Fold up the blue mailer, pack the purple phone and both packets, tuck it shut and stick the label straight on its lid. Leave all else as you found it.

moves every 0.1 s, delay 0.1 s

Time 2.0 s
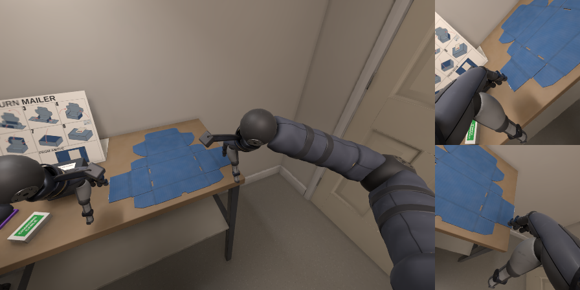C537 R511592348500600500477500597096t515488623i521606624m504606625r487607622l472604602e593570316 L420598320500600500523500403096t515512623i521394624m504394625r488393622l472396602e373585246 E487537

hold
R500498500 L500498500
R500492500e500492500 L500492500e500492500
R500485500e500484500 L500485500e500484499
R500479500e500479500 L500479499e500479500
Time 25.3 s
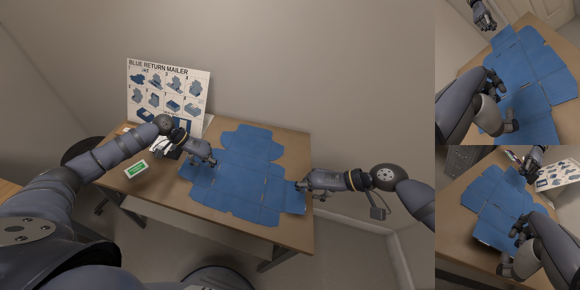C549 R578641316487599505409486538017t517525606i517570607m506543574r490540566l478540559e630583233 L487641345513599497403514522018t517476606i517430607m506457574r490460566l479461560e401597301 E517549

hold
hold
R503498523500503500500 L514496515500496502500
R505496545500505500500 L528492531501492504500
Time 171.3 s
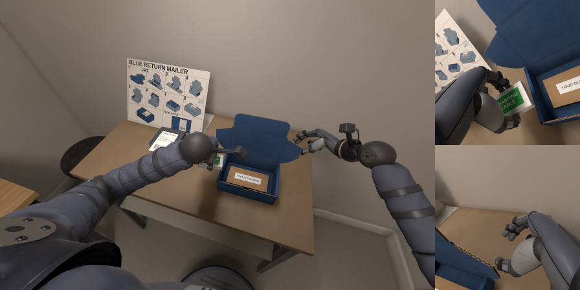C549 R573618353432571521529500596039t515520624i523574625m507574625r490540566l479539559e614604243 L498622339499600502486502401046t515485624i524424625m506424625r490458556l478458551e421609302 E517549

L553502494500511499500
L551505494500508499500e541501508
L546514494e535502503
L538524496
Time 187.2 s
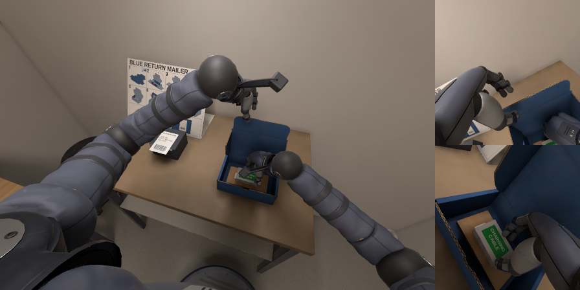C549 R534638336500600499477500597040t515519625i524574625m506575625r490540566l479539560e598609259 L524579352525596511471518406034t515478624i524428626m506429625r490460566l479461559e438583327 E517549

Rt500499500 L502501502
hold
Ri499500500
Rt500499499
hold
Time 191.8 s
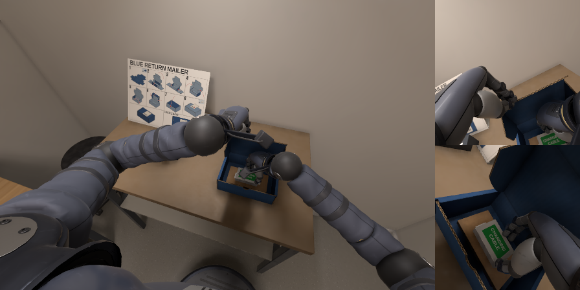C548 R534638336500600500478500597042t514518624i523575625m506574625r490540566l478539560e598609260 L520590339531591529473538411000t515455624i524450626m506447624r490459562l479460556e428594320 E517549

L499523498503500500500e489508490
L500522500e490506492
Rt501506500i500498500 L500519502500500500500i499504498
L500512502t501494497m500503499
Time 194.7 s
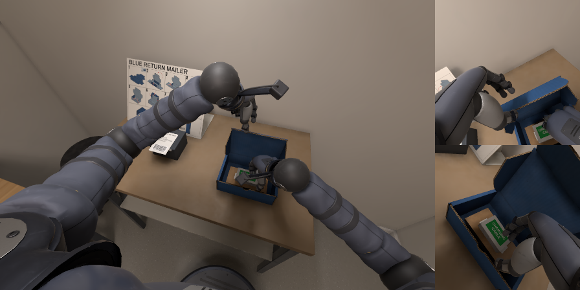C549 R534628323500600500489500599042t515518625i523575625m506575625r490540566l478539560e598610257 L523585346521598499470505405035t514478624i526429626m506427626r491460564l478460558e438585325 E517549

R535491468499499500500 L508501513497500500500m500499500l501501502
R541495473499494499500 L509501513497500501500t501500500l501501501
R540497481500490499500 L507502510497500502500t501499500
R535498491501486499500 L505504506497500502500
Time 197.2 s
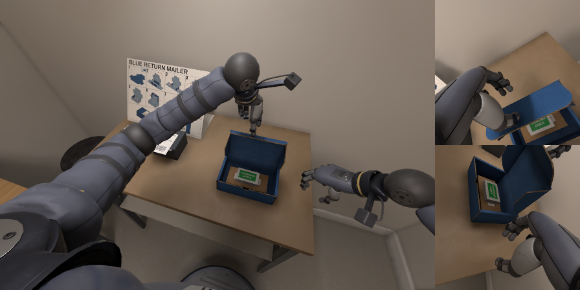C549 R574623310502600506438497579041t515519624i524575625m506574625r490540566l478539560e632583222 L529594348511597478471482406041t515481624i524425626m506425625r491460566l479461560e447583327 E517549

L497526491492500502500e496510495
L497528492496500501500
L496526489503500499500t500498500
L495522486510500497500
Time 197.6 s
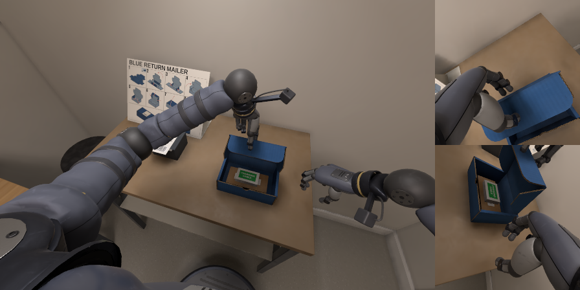C549 R574623310502600506438497579041t515519624i524575625m506575625r490540566l478539560e632583222 L528605344508594467472470409043t515483624i524425626m506425625r491460566l479461560e445587325 E517549

L495517485514500496500t500496500
L496514487516499495500
L497512489517500495500t500495500
L496512489518500495500t500494500
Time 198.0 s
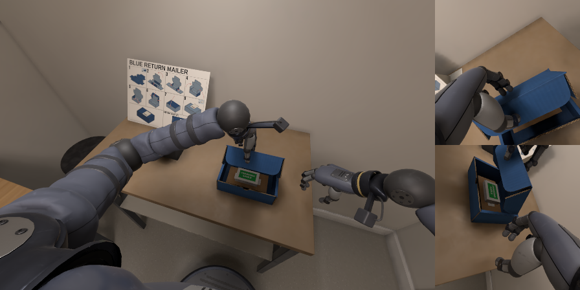C549 R574623310502600506438497579041t515519624i524575625m506575625r490540566l478539560e632584223 L526612338513598485471489405044t515484625i524425626m506425625r491460566l479461560e438593321 E517549

L496513488518500494500t500494500
L496514488517500494500t500494500r499499501
L496514488517500494500
L496513488517500495500t499496499m501502499
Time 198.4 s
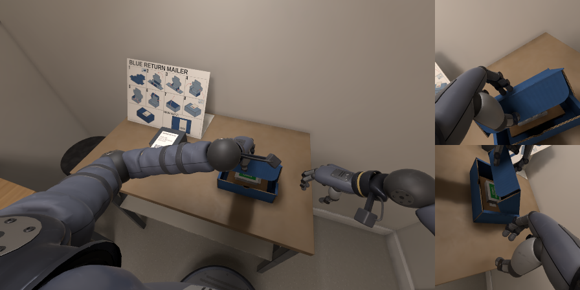C549 R574623310502600506438497579041t515519624i524575625m506575625r490540566l478539560e632584222 L525617334521597510471516406041t515481625i524425626m506424626r490460566l479461560e430599315 E517549

L497508492511500497500
Li499501499m500504499
hold
Li499502499
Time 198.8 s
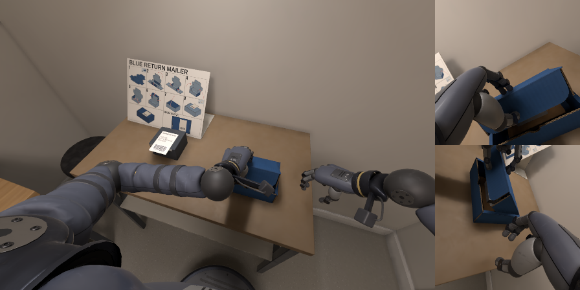C549 R574623310502600506438497579041t515519624i524575625m506575625r490540566l478539560e632583222 L524620331526593526472533410041t516480624i524424626m507423625r490459566l479461560e427603311 E517549

L500502501501500499500i500502500m500505500
L500506499507500498500
L499512497512500496500
L499516496514500495500i501500500m500504499
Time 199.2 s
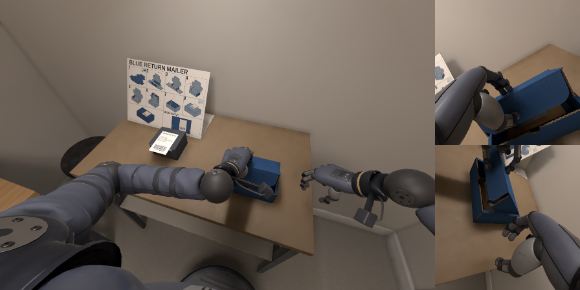C549 R574623310502600506438497579041t515519624i524575625m506575625r490540566l478539560e632584222 L524621330527592530473537411040t515481624i523426625m506425626r490459566l479461560e426604310 E517549

L499517495512500497500i500499500
L498512493502499501500
L498506492492499504500
L499503494487499507500
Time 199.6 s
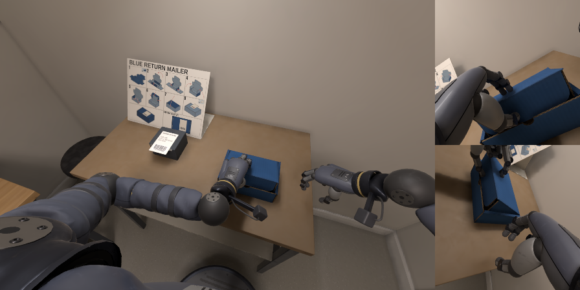C549 R574623310502600506438497579041t515519624i524575625m506575625r490540566l478539560e632583222 L523626328530586542475550417042t515481624i524425625m507423626r490459566l479461560e424609305 E517549

L499503495486499508500m499507499
R500500500 L500503496487499509500t500502500m499505499
L500504498487498509500t500503500
L501506499487498510500e518497509
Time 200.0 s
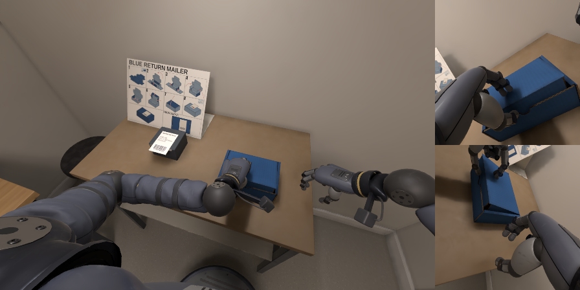C549 R574623310502600506438497579041t515519624i524575625m506575625r490540566l478539560e632583222 L522628325519595525471529409037t515478624i523425625m506427625r490459566l479461560e428608307 E517549

L501507500487499511500
L501508500488499509500
L501509500490500507500m500501500
L500506500494500504500m501500500
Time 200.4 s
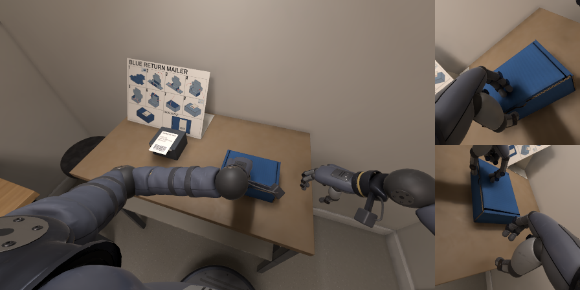C549 R574623310502600506438497579041t515519624i524575625m506575625r490540566l478539560e631583222 L522631324504600506471507405038t514480624i523425625m506429625r490459566l479461560e436607310 E517549

Lm501497500
L500503499499500501500m500496501
hold
L500500500500500500500i501502501
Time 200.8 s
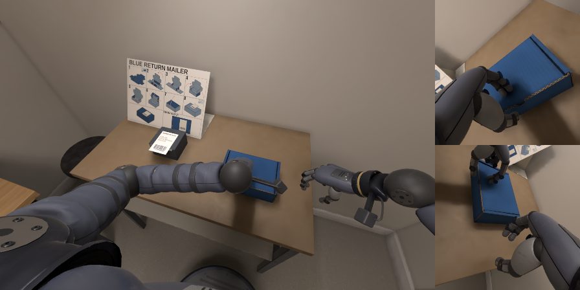C549 R574623310502600506438497579041t515519624i524575625m506575625r490540566l478539560e632583222 L522632324500600501471501404039t514480624i523425625m507427625r490459566l479461560e438607310 E517549

L499486499503500499500
L499471499506500498500
L500476499505500499500
Li499499500
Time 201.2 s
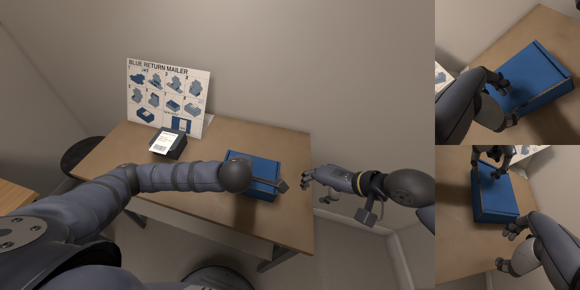C549 R574623310502600506438497579041t515519624i524575625m506575625r490540566l478539560e632583222 L522626324502600505471505405039t514480624i524426626m506426625r490459566l479461560e439606311 E517549

L500499500
hold
R499500501t500503500i500497500m500496500 L496500501501500499500t501497501i500506500m500504500
R498499505500497500500t500504500i500496500m500495500 L477502505507500498500t501496501m500505500e468495498
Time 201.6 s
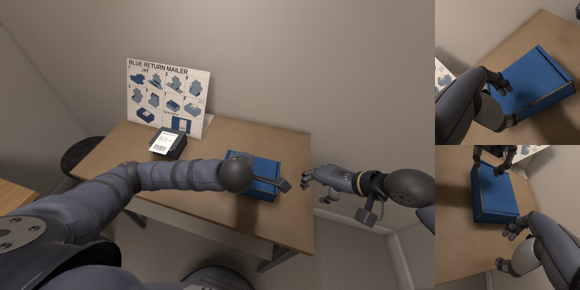C549 R574623310502600506438497579041t515519624i524575625m506575625r490540566l478539560e632583222 L522624324502600507471507405040t514480624i523426626m506426625r490459566l479461560e439606312 E517549

R497498510500494500500t500504500i500496500m500495500 L455504509513500496500i500505499m500505500e440491491
R494498513499493500500t500504500i500496500m500496500 L445505510515500495500t500497499i500503499m500502499e427488482
R494498514499493500500t500504500i500496500 L445505510515500495500t500498500i500500499m500501500e427482476
R496498513499493500500t500502500i500499500m500498499 L447504512516500495500e429474471
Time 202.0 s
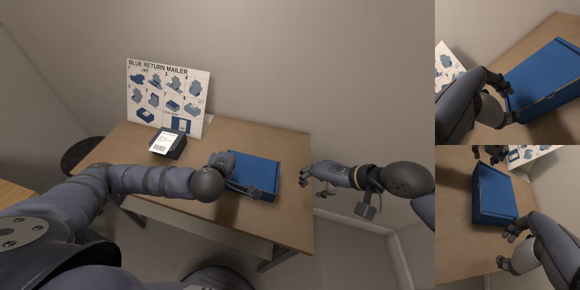C549 R573622314501600505433497574031t515523624i524570625m506569625r490540566l478539560e630585227 L506625328507597523471524407030t515476625i523432625m506431625r490459566l479461560e418602308 E517549

R497498512499494500500t501512497i499495499m500493498r500500498l501500498 L450504512515500495500i500499500e436469468
R497498510499495500500t500502500i500499500m500498500r500500501l501500500 L459504508512501496500e452470472
R497499507499496500500t501510498i500495499m500496499r500500499l500500499 L468503504509501497500
R497499506499496500500t499495502i501502501m500504501r500500501l500500501 L472503504508500498500
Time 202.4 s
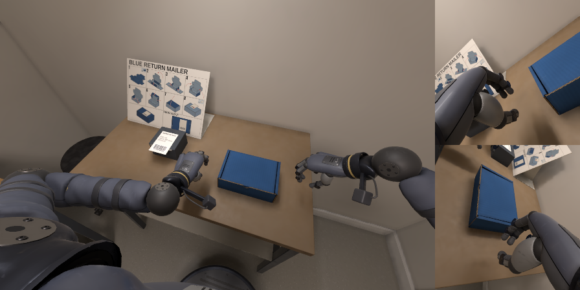C549 R571622319501600504426498567018t516531623i523566625m506563624r490540565l479539559e628587235 L485626333514589543473545415029t515475625i523431625m506431625r490459566l479461560e390590295 E517549

R499499507500496500500 L471503504508499498500
R498499510500496500500 L461504507511499496500
R496499512499494500500 L451505510514500495500
R495498513499493500500t500499500 L446507511516500495500
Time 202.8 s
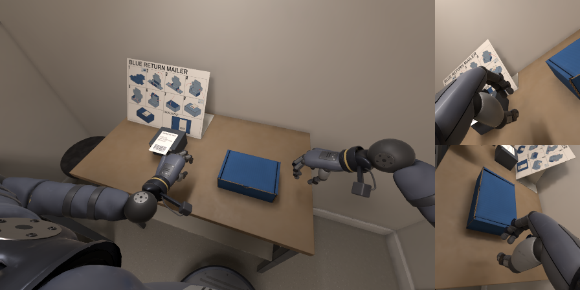C549 R570621322501600503422499563025t515527625i524567626m506567625r490540566l479539559e626588239 L470627336517581556476558422029t515475625i523431625m506431625r490459566l479461560e378578286 E517549

R495498513499493500500 L446507511516500495500
R496498513499493500500 L447506511516500495500
R497498513499493501500 L451506513516500495500
R497498513499494500500 L470509519516500495500
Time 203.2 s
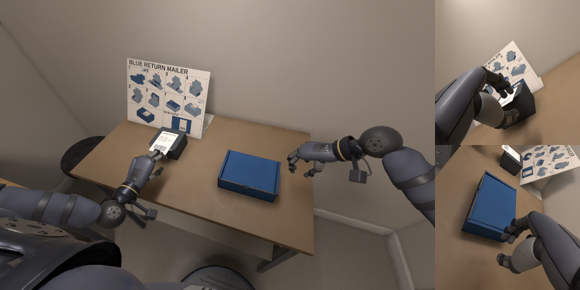C549 R568620328500600501416500554026t515526625i524567626m506567625r490540566l479539560e623589247 L446630341523564573481577439029t515475625i523431625m506431625r490459566l479461560e372565279 E517549

R496498512499494500500 L490511524516500495500
R497499507499496500500 L499508517510500496500
hold
L501499500501499500500
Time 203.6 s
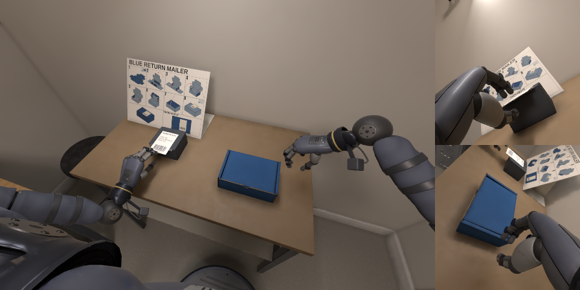C549 R567620332500600499411500546026t515526625i524567626m506567625r490540566l479539560e620588254 L439633349527546585486589456029t515475625i523431625m506431625r490459566l479461560e374572279 E517549

hold
R500500500
hold
hold
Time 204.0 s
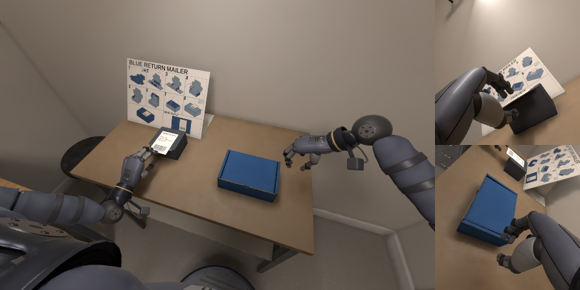C549 R567620333500600499411500546026t515526625i524567626m506567625r490540566l479539560e620588254 L439633350527545585486589457029t515475625i523431625m506431625r490459566l479461560e374573280 E517549

hold
R500499500
hold
R500500501
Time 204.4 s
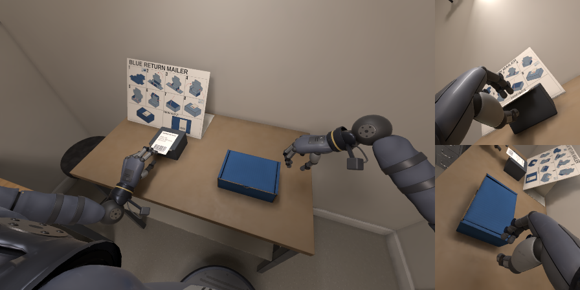C549 R567620333500600499411500546026t515526625i524567626m506567625r490540566l479539560e620588254 L439633350526545585486589457029t515475625i523431625m506431625r490459566l479461560e374573280 E517549

hold
hold
L503499508e502500505
L506499517
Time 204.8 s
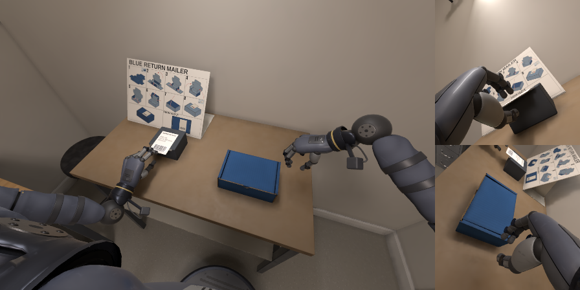C549 R567620333500600499411500546026t515526625i524567626m506567625r490540566l479539560e620588254 L439633350526545585486589457029t515475625i523431625m506431625r490459566l479461560e374573280 E517549

L507500521
L506501519
L503500511
hold
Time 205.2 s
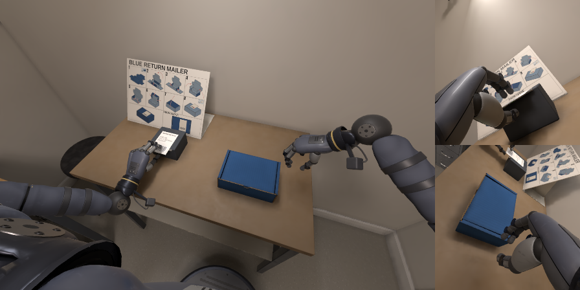C549 R567620333500600499411500546026t515526625i524567626m506567625r490540566l479539560e620588254 L441633358527545585486589457029t515475625i523431625m506431625r490459566l479461560e376576282 E517549

hold
hold
L500500500
Lt500494500i500504501m500505500
hold
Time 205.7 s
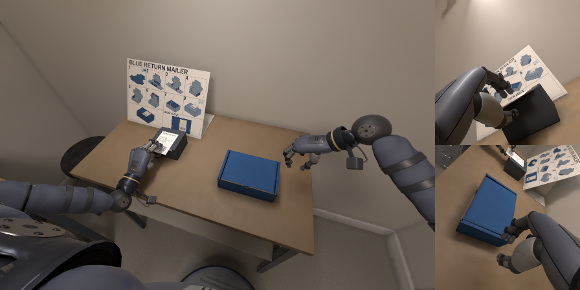C549 R567620333500600499411500546026t515526625i524567626m506567625r490540566l479539560e620588254 L441633359526545585486589457029t515475625i523431625m506431625r490459566l479461560e376576283 E517549

Lt500494500i500505500m500505500
Lt500494500i500507500m500505500
Lt500495500i500507500m500505500
Lt500495500i500506500m500505500
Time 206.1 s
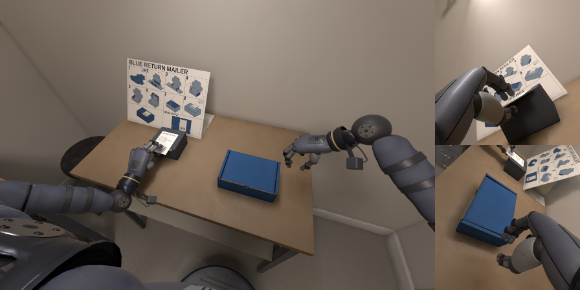C549 R567620333500600499411500546026t515526625i524567626m506567625r490540566l479539560e620588254 L441633359526545585486589457016t515468625i524437626m506437626r490459566l479461560e376576283 E517549

Lt500494500i500507500m500506500
Lt500494500i500507500m500505500
Lt500494499i500506499m500506499
Lt500497499m500501499
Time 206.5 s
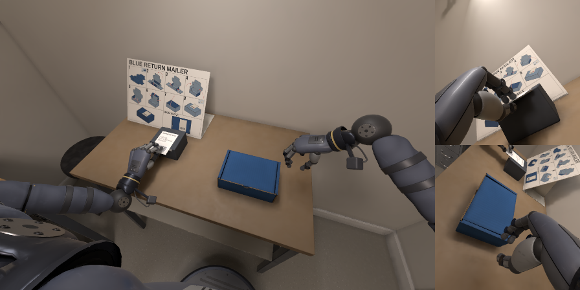C549 R567620333500600499411500546026t515526625i524567626m506567625r490540566l479539560e620588254 L441633359526545585486589457003t515462625i524445627m506444626r490459566l479461560e376576283 E517549

Lt501482493i497511495m500508496r500500498l500500499
Lt504468484i495518492m499514492r500500497l500500497
Lt506459475i493524488m498519488l501500497
Lt506462477m498520488r500500497
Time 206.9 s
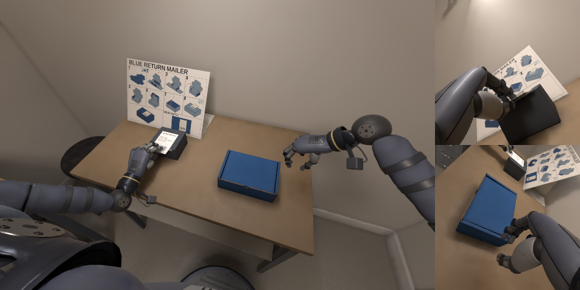C549 R567620333500600499411500546026t515526625i524567626m506567625r490540566l479539560e620588254 L441632359527545585487589457000t515457624i523446626m506446625r490459565l479461558e376576283 E517549

Lt506464478i495525488r500500497l501499497
Li493524488
Lr500500497l500500498
Lr500499497l500500498
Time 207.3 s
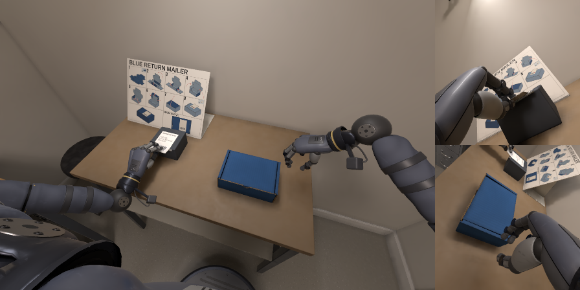C549 R567620333500600499411500546026t515526625i524567626m506567625r490540566l479539560e620589254 L441632359527544586487590458000t516456623i524446626m507446625r490460561l479460555e376576283 E517549

hold
L500499499
L500491498r500499498l500499498
L499482497
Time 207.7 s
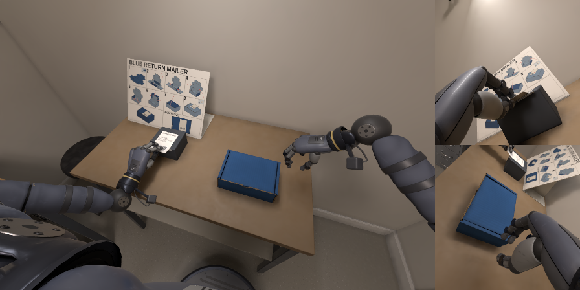C549 R567620333500600499411500546026t515526625i524567626m506567625r490540566l479539560e620589254 L441632359527544586487590458000t516456623i524447626m507446625r490459558l479460553e376575283 E517549

L499474495
L499469496r500499499l500499499
L500466498500501500500
L507468498
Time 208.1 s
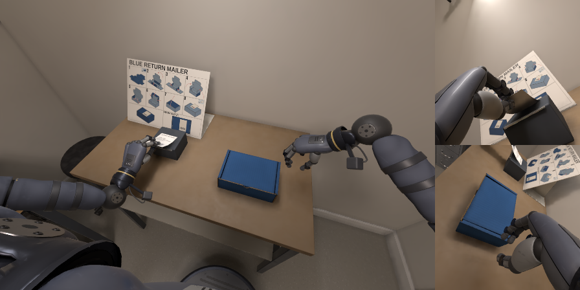C549 R567620333500600499411500546026t515526625i524567626m506567625r490540566l479539560e620588254 L441621358526545585486589457000t516456623i524447626m507446625r490458557l478459551e373567281 E517549

L518472495
L531480491
L542491488
L549499488
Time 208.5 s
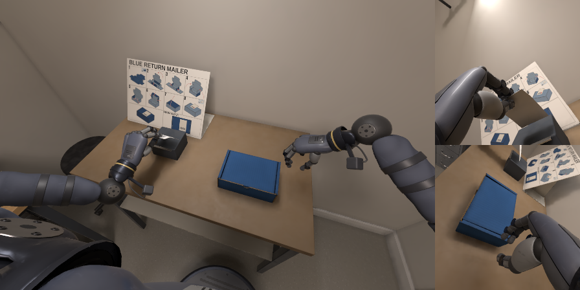C549 R567620333500600499411500546026t515526625i524567626m506567625r490540566l479539560e620588254 L449609355527546585486589457000t516456623i524447626m507446625r490457556l478459551e372562281 E517549

L551501488e519542516
L551500487e523542517
L550500487
L550501486
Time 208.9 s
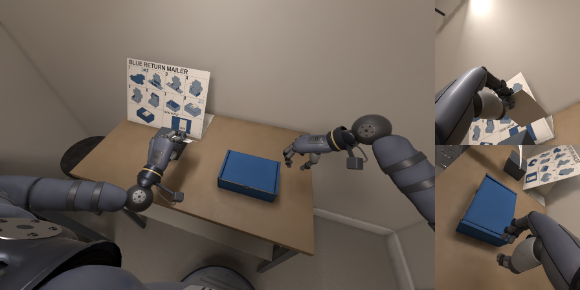C549 R567620333500600499411500546026t515526625i524567626m506567625r490540566l479539560e620588254 L471609350527545585486589457000t516456623i524447626m507446625r490457556l478459551e380580287 E517549

L551501486
L550501487e542540513
L550500488e545536512
L551500487e548534509
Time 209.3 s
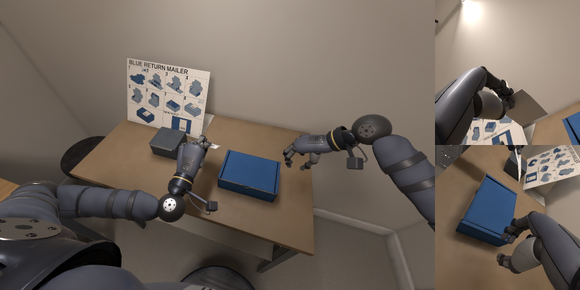C549 R567620333500600499411500546026t515526625i524567626m506567625r490540566l479539560e620588254 L493610344527545585486589457000t516456623i524447626m507446625r490457556l478459551e396600293 E517549

L550501487500500500500e550531506
L550500487e551527503
L550500486e552523501
L546504487e548518499
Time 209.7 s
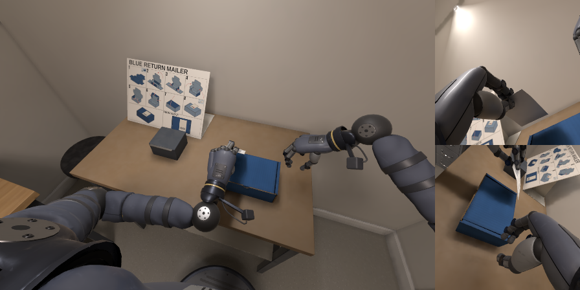C549 R567620333500600499411500546026t515526625i524567626m506567625r490540566l479539560e620588254 L516610339526545585486589457000t516456623i524447626m507446625r490457556l478459551e419614296 E517549

L539509490e540513497
L526509493
L511504497
Lt505465479m498520487
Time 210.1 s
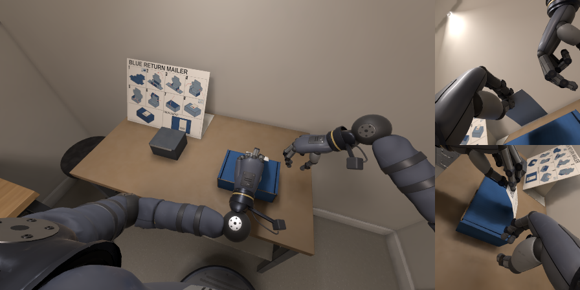C549 R566620333500600499411500546026t515526625i524567626m506567625r490540566l479539560e619588254 L533612334526545585486589457000t516456623i524447626m507446625r490457556l478459551e436620294 E517549

L499500500
hold
hold
L499508497
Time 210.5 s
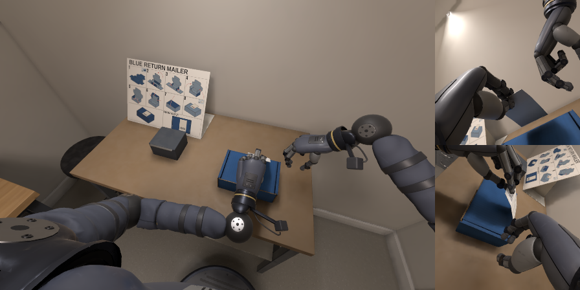C549 R567620333500600499411500546026t515526625i524567626m506567625r490540566l479539560e620588254 L534613334527545585486589457000t515456623i524447626m506446625r490457556l478459551e437620294 E517549

L498515495
L497518492
L496517489
L496517489
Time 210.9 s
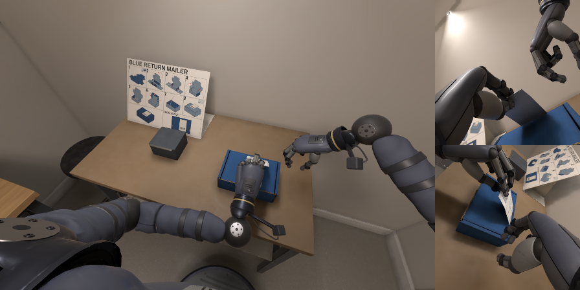C549 R567620333500600499411500546026t515526625i524567626m506567625r490540566l479539560e620588254 L533618332527545585486589457000t515456623i524447626m506446625r490457556l478459551e436621292 E517549

L497518490
L498519492e499502496
L498518494
L499510497
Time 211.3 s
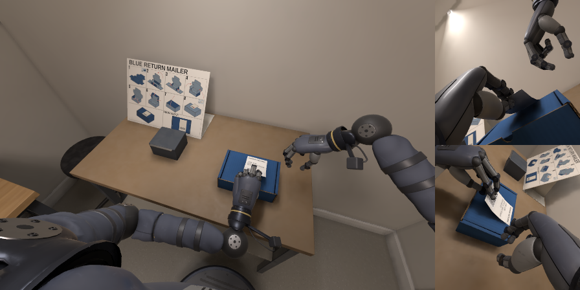C549 R567620333500600499411500546026t515526625i524567626m506567625r490540566l479539560e620588254 L532626327527545585486589457000t515456623i524447626m506446625r490457556l478459551e435623289 E517549

L499504498
Lt506466480i493524487
hold
hold
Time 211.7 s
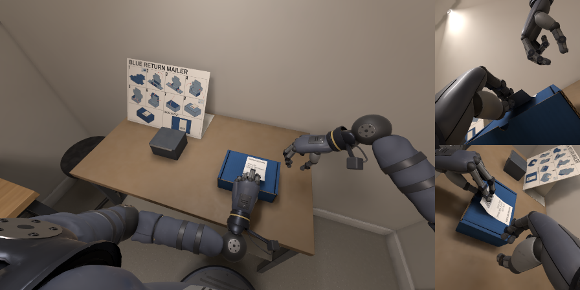C549 R567620333500600499411500546026t515526625i524567626m506567625r490540566l479539560e620588254 L531629326527545585486589457000t515456623i524447626m506447625r490457556l478459551e435623288 E517549

hold
hold
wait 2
R482503509
R463507518
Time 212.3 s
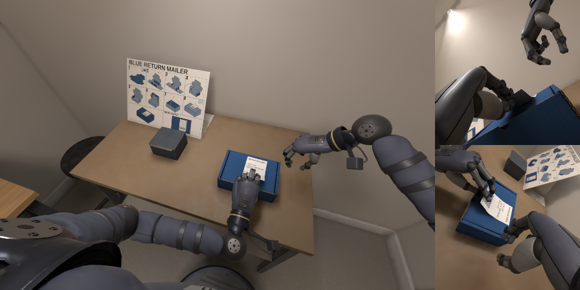C549 R567620333500600499411500546026t515526625i524567626m506567625r490540566l479539560e620588254 L531629326527545585486589457000t515456623i524448626m506447625r490457556l478459551e435623288 E517549

R455509521
R457509521
R460513519e475504524
R464518516
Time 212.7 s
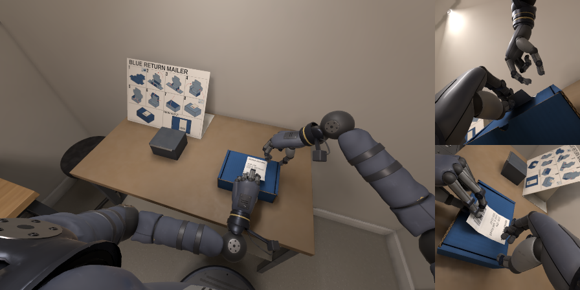C549 R549623341500600499411501546026t515526625i524567626m506567625r490540566l479539560e609592266 L531629326527545585486589457000t515456623i524448626m506447625r490457556l478459551e435623288 E517549

R475520510
R488520504
R497513500
hold
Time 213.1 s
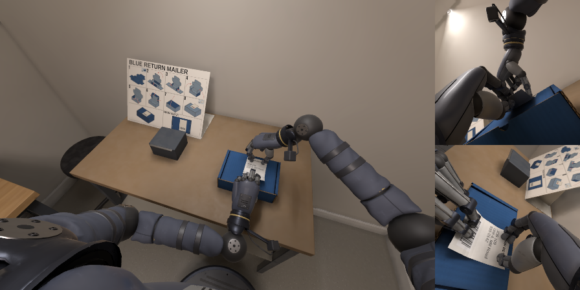C549 R538631347500600499411500546026t515525625i524567625m506567625r490540566l479539560e601594272 L531629326527545585486589457000t515456623i524448626m506447625r490457556l478459551e435623288 E517549

R500508499i500501500
hold
R501508499m500501501 Lt504474486i495518491m499516490
Rt500502499 Lt501491496i498506497m500506497
